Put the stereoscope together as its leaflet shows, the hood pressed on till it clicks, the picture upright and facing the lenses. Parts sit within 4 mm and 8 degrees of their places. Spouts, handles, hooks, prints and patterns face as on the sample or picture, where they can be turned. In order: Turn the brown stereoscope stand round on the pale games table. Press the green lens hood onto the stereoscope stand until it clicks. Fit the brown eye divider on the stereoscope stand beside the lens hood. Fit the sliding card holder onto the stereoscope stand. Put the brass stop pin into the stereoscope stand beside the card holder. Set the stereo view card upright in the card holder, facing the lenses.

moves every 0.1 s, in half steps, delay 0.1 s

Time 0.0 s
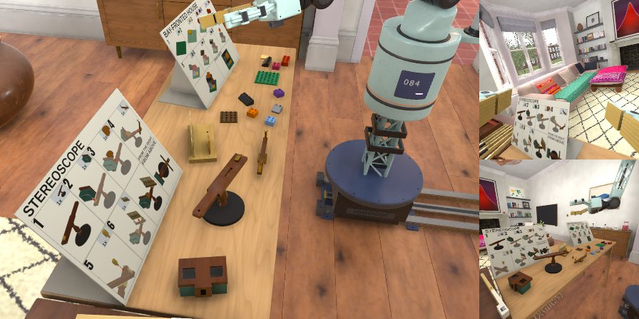C542 R480604500413511453459536584176e586483558

hold
R503508492498498499500
R506522477498496496500
R511536464490496486500
R514546456475494473496
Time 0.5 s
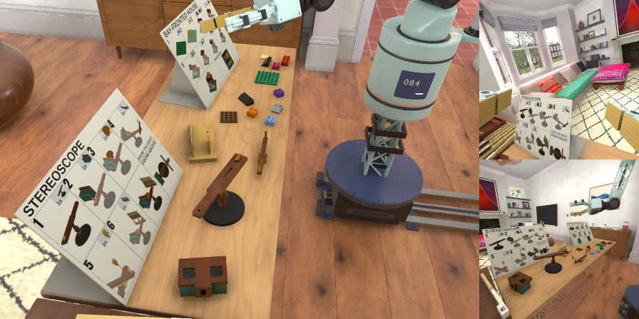C542 R481608495414513451459541582176e585485556

R517548456463492462500
R513548458460492457484
R515542462459494454500
R513540465460496449481
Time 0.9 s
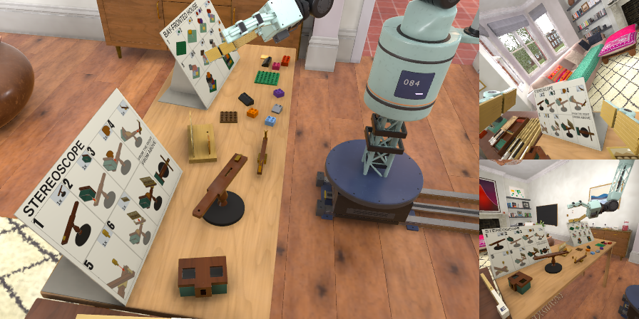C542 R484618486421522442474573563156e582488554

R514538466461498448500
R513536468464500447485
R513538468465502446500
R512538469467504447485
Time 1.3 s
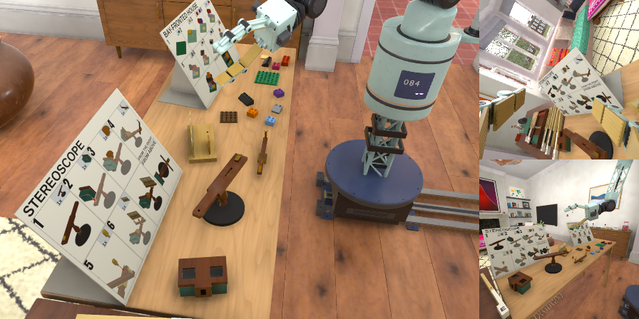C542 R487627479431532435507592539132e581488554

R510538468468506445500
R510538468470508445485
R510536468473508444500
R513538468475510445485
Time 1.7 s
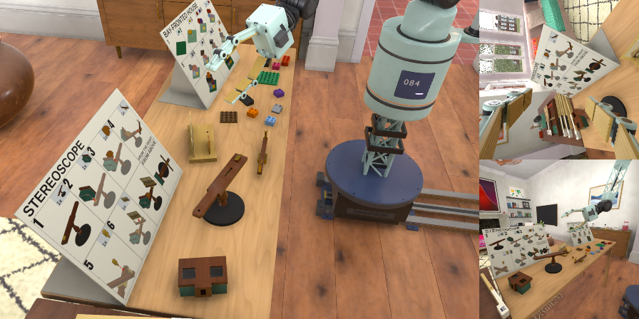C542 R490635472441542431546588515108e579490553

R512538469477514447500
R511538466479516446485
R510538465482516446500
R510540468485518448481
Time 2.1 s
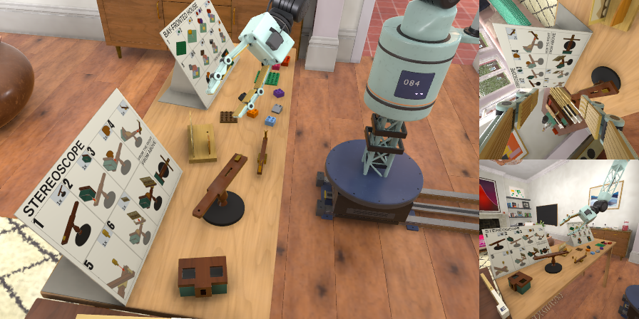C542 R492642465450551430574568497084e578492551

R511542466487522449500
R511540464487524452500
R509542463489526453500
R509546463492526453500
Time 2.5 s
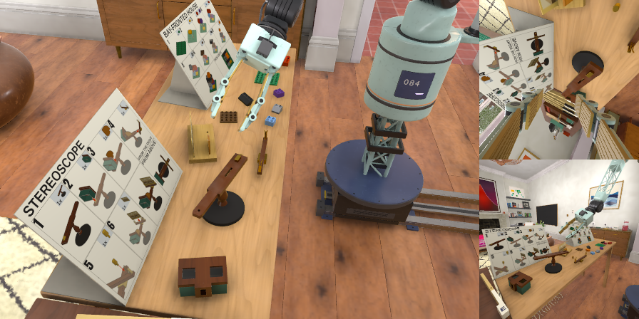C542 R494652457460561432592531475069e576497545

R508552457494526457500
R507556451496528460500
R503558451498522469500
R500550456500510483500
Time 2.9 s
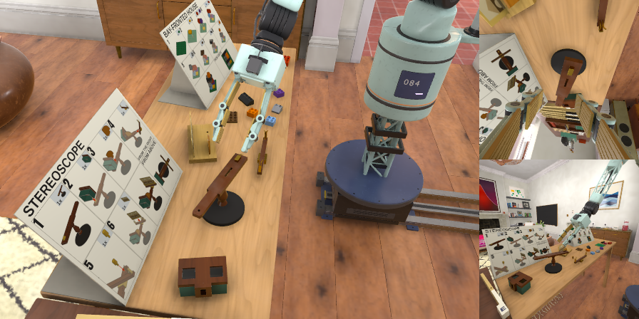C542 R495664447468570436590503457069e574505537

R498538469499502494500
R497520480
R497506493
R500502497500500500500
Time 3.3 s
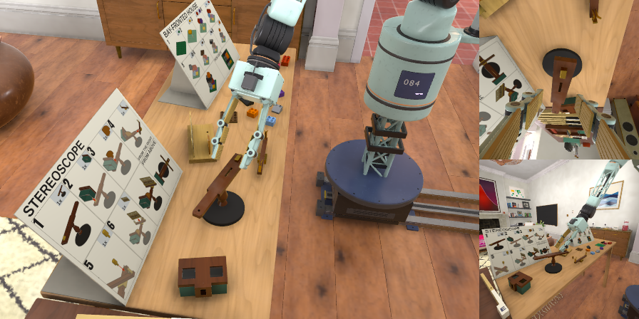C542 R495670442469571436590500456069e571510533

hold
R500500500
hold
R496508492
R489522477
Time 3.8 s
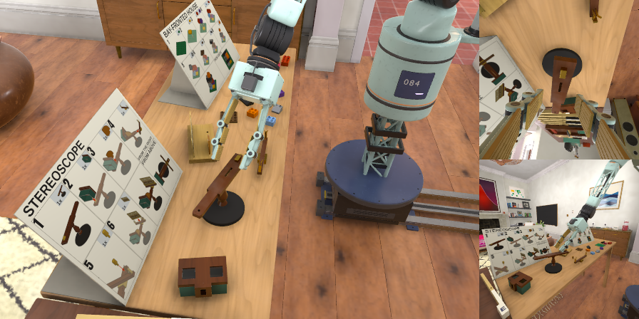C542 R495670442469571437590500456068e571511532

R484534467
R481536465499502502500
R484530471
R487524476
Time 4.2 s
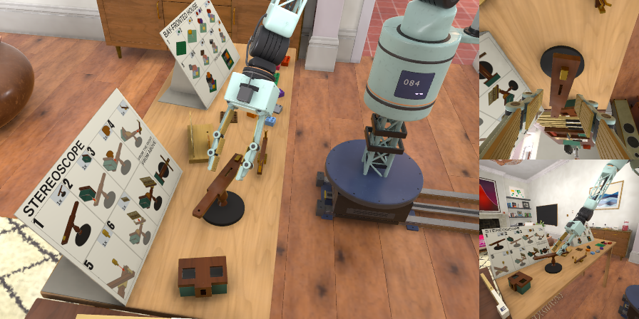C542 R491677435469571437590500456068e568518527

R490518483
R492514487
R494510491
hold
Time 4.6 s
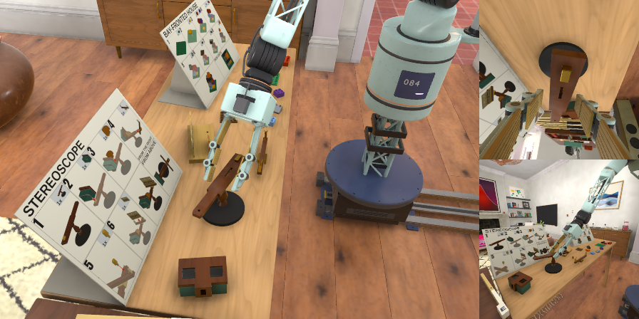C542 R489681432468571437590500456068e567522525

hold
R500500500500500500460
R500500500500500500460
R500500500500500500460
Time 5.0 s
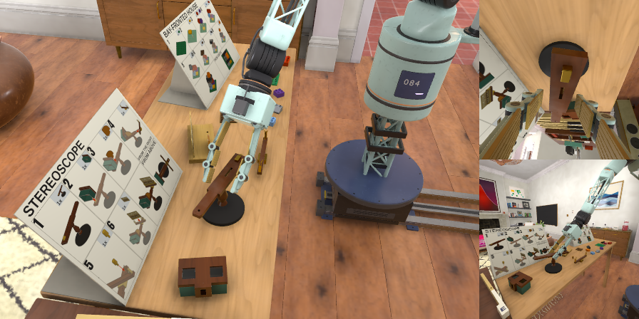C542 R489681431468571437590500455068e567522524

R500500500500500500463
hold
R500500500
hold
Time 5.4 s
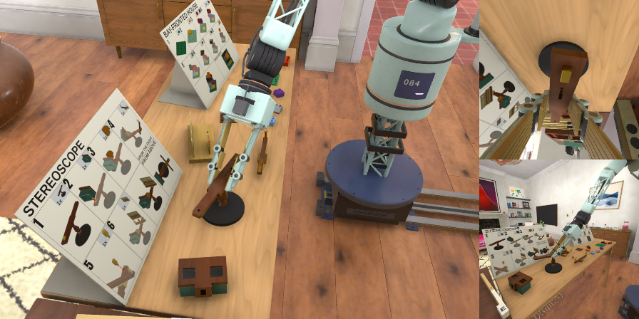C542 R489681431468571437590500455038e567522524

hold
hold
hold
R500492500
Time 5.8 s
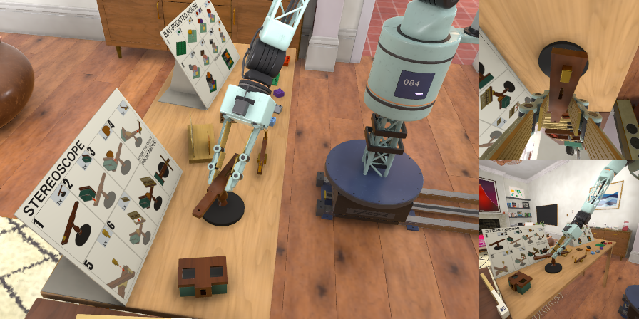C542 R489681431468571437590500455037e567522524

R500486500500504500500
R503484500500510500500
R504484498499516502500
R506488499499520502500
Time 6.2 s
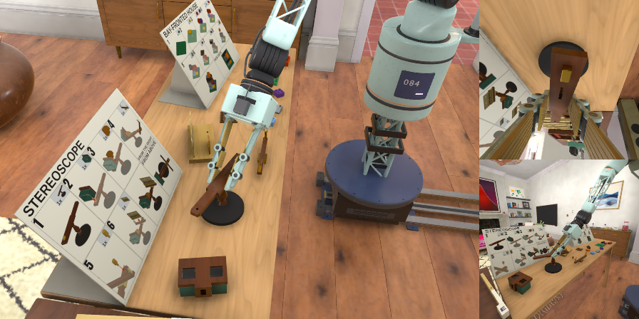C542 R489680431463570439586501449037e570521523

R506492502498518499500
R506492502498516496500
R506492502498516499500
R504490501499516502500
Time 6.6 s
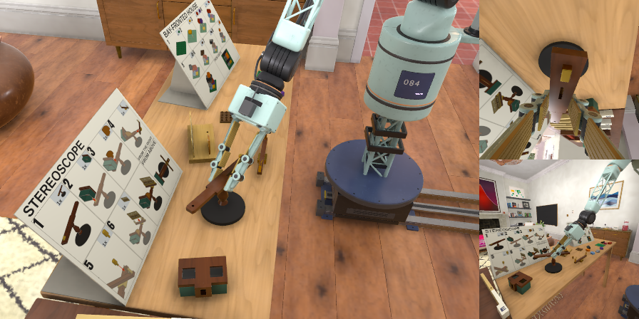C542 R490680431456571444579500438037e574520519

R507492500500516500500
R507492500500516497500
R504490501498516499500
R504490501497516500500
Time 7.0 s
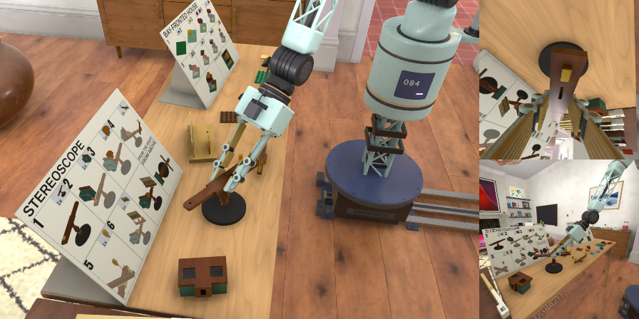C542 R491680431449571451570501429037e578519515

R506490499497516500500
R504490501499518502500
R504490501499518502500
R506492499498516499500
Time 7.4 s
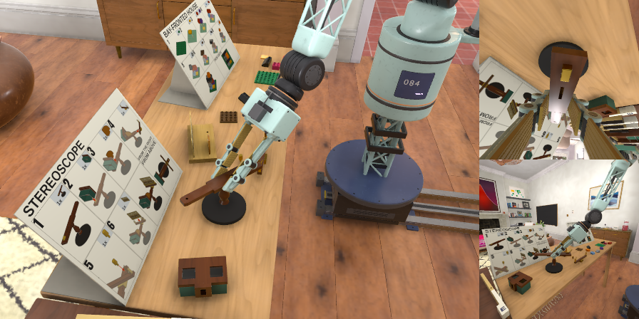C542 R492680431443571458560501420037e582519511

R504490501497518500500
R504490501497518500500
R507492500497520500500
R507492500497522500500
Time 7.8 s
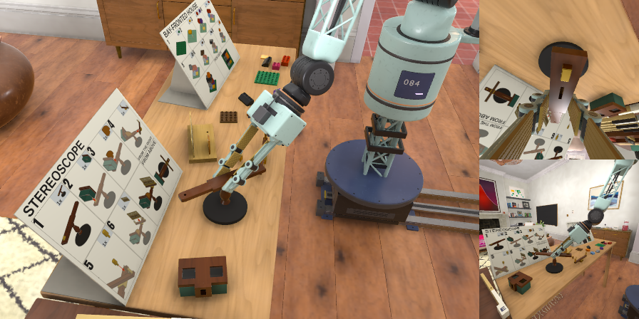C542 R492680431439571465550500414037e585519508

R507490500499522502500
R506490499499524502500
R507484500497528500500
R510486500496530502500
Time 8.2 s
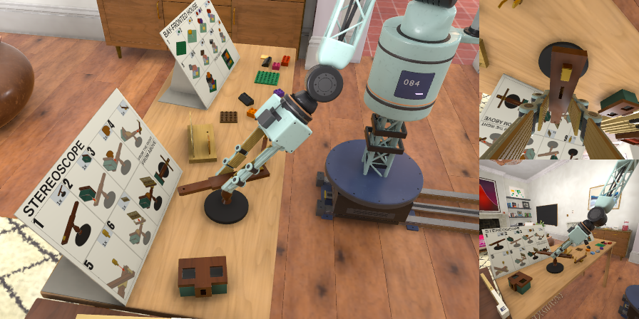C542 R494680432433571479531501405037e591521501

R510486500498534503500
R508492499498538503500
R510490497497542505500
R508490499495544504500
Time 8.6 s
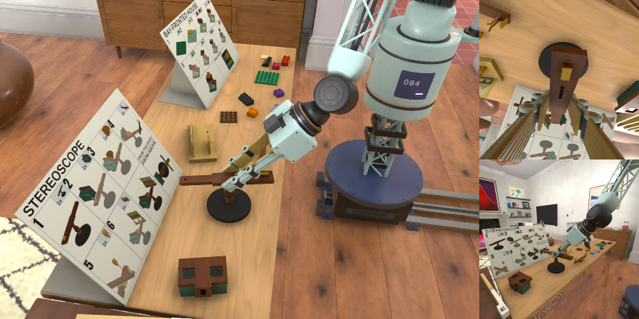C542 R496679432430572500502502400037e596527493

R510492500497548505500
R510490500497550505500
R511492498495550507500
R510494500497544508500
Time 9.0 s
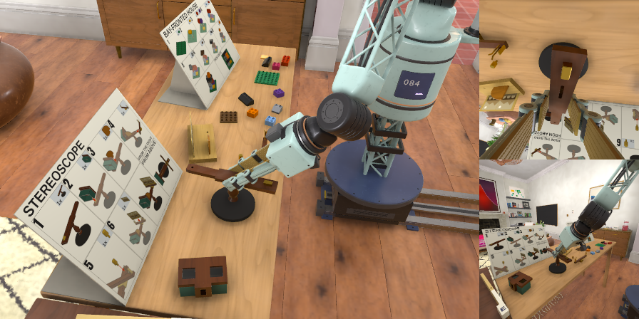C542 R498679432437572527463503407037e598539484

R506496499496532509500
R504500501497518508500
R503504502
R504502501
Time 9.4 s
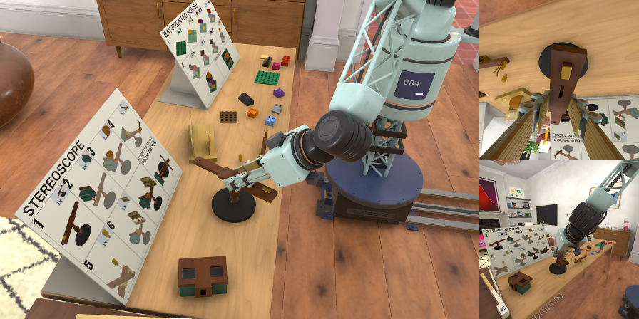C542 R499680432439571536448499414037e598547480

hold
R500506500502502501515
hold
hold
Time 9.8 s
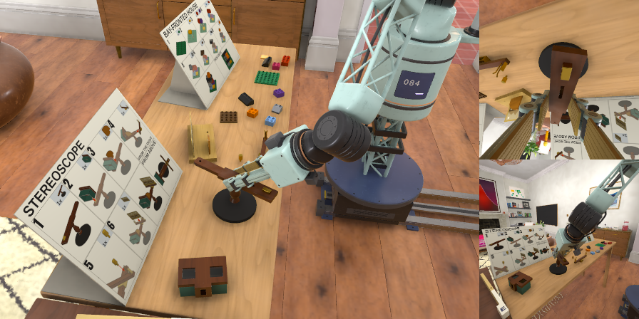C542 R499681432440571537448500415042e598548480

hold
hold
hold
hold
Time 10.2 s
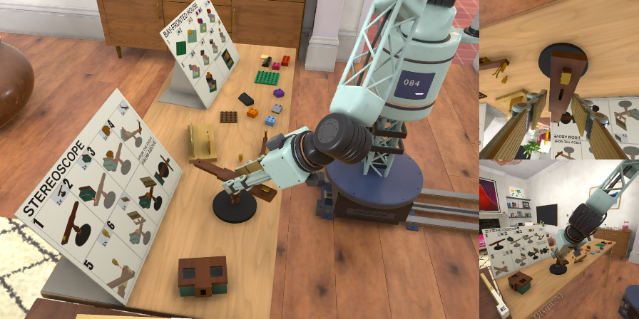C542 R499681432439570537448500415053e598548480

hold
R510482497
R518460488
R522438479493500503500
R517434473485500507500
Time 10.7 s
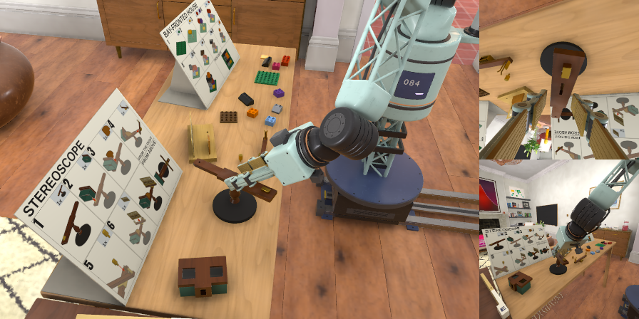C542 R502674429438570535448498414053e601542481

R504438471468502514500
R490450466450504519513
R482464470441506514500
R484474471438506508527
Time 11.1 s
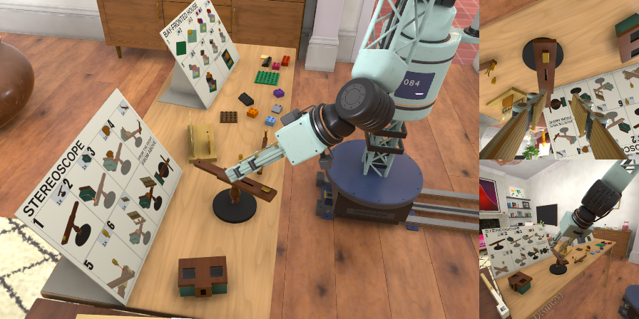C542 R501662423431570515448465422053e605527488

R482482473440506499500
R484484474439508493500
R483490476440508487512
R483494476442508481500
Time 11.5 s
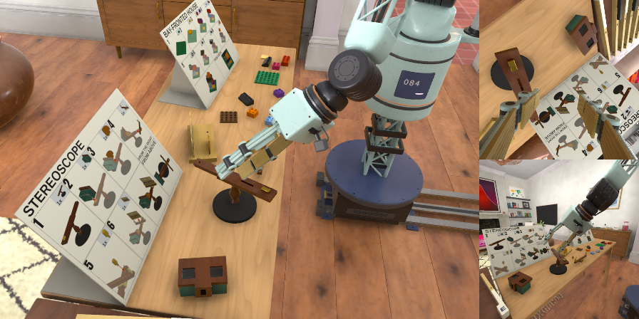C542 R498659418431572491443439444083e603518495

R479498475446508476515
R478504472449504469500
R476508471454498468515
R475508473462490471500
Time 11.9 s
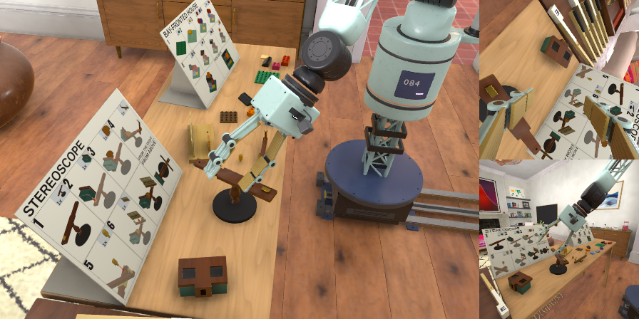C542 R493659411445576464428436475113e593513507

R480514473470484474510
R480514476475484477500
R479512478478486479500
R479516475476490478517
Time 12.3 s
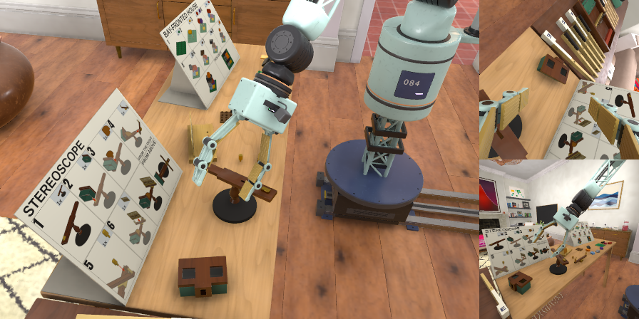C542 R491662407460576448420443479123e584516512

R473526469472494468500
R472536463467498457512
R471544465469502451500
R473544466471504450500
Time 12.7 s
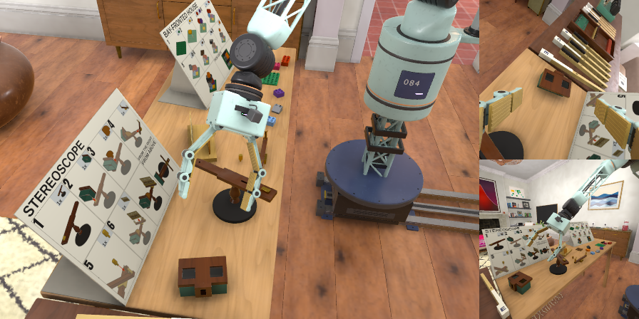C542 R485670399483572433407466488144e567532515

R475550465477502452500
R475556463484500457500
R477560459488500465500
R481560457489500477500
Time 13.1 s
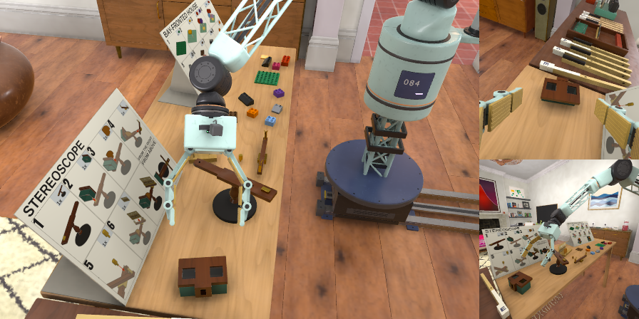C542 R481681391504568427400497492144e554557514

R486552461
R492532473493498500500
R496512485493500503500
R497504493
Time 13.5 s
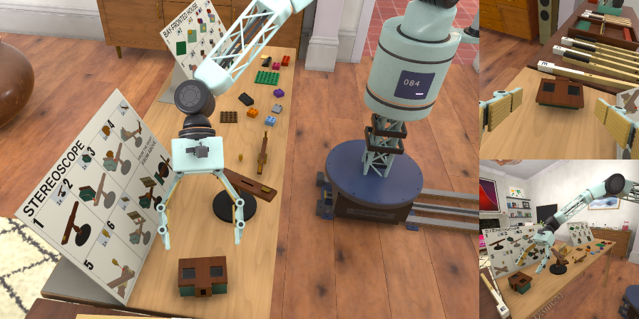C542 R479688386508565424400501490144e551571511

hold
R498502499
hold
hold
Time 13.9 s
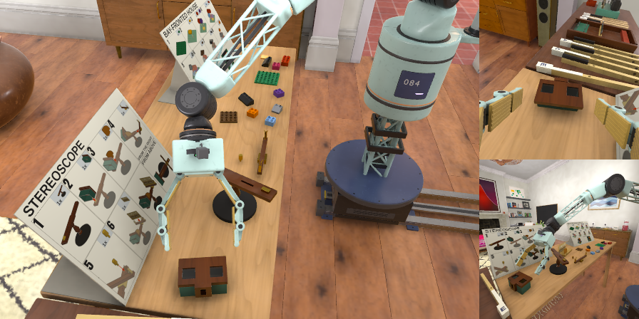C542 R479688385507564424400500491144e551571511

R500514486
R501526471
R502536462
R503528465499500502500
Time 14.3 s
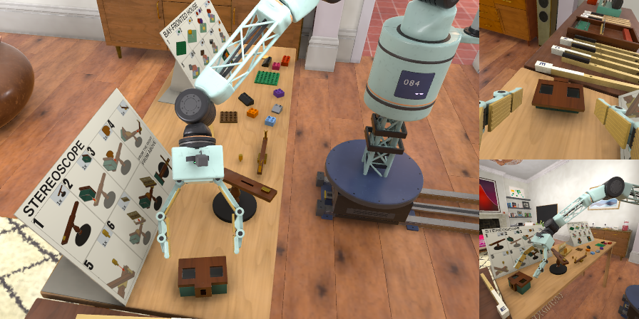C542 R479693380508565424400501490144e552578508

R501524471499500502500
R500520476
R501516481
R502510484
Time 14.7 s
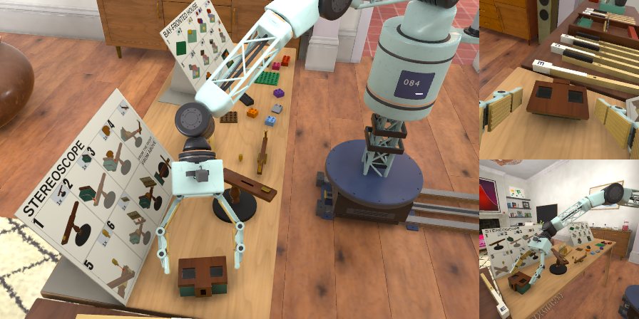C542 R480697375508565424401500490144e552586506

R501506491
hold
hold
R500500500500500500460
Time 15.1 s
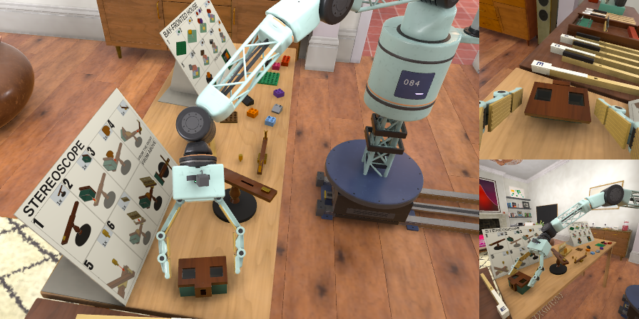C542 R480698374507564424400500490144e552587505

R500500500500500500460
R500500500500500500460
R500500500500500500461
hold
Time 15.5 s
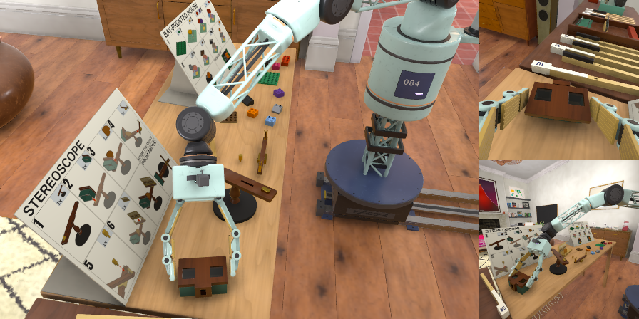C542 R480698374507564424400500490110e552587505

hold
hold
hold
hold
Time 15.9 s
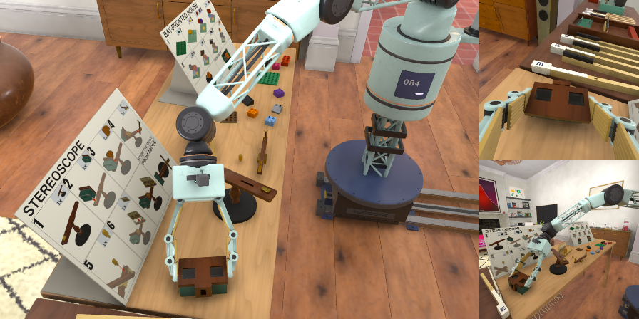C542 R480698374507564424400500490109e552587505

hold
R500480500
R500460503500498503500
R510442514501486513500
